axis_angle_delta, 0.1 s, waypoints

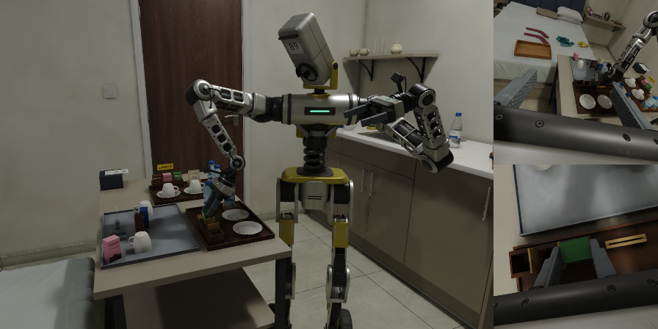R 332 -407 85, 28 -49 -82, -87 -49 0, 41. L 426 84 446, 24 -93 -29, -96 -27 7, 110. Base. Camera 1488 -104 587, -96 -13 -26, -13 99 -1

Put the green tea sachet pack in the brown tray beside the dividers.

right position: 0.0 0.0 0.1; rotation: 0.09 -0.28 0.95 0.4; gripper: 3.9
left position: 0.0 0.0 0.0
base: 0.0 0.0 0.0
